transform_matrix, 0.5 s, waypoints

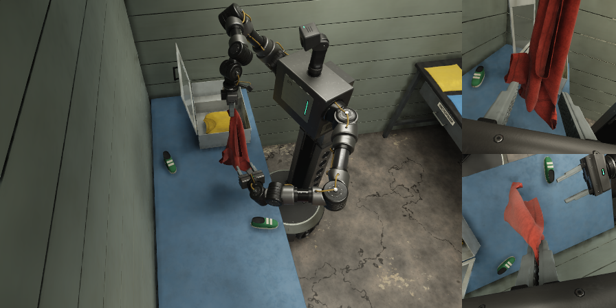R 489 -39 622, 12 22 -97, 46 85 25, 3. L 516 121 409, -24 -93 -29, -97 25 0, 57. Base. Camera 1086 885 1772, -33 -51 -80, -84 54 0
right matrix: -0.879 0.462 0.120 0.489 0.478 0.849 0.224 -0.039 0.002 0.254 -0.967 0.622; gripper: 0.003
left matrix: -0.073 -0.968 -0.239 0.516 -0.279 0.250 -0.927 0.121 0.957 -0.001 -0.289 0.409; gripper: 0.057
base: 0.000 0.000 0.000

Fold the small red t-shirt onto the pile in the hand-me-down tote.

right matrix: -0.879 0.462 0.120 0.489 0.477 0.850 0.224 -0.038 0.002 0.254 -0.967 0.623; gripper: 0.006
left matrix: -0.112 -0.932 -0.345 0.502 -0.292 0.362 -0.885 0.070 0.950 0.002 -0.313 0.394; gripper: 0.048
base: 0.000 0.000 0.001
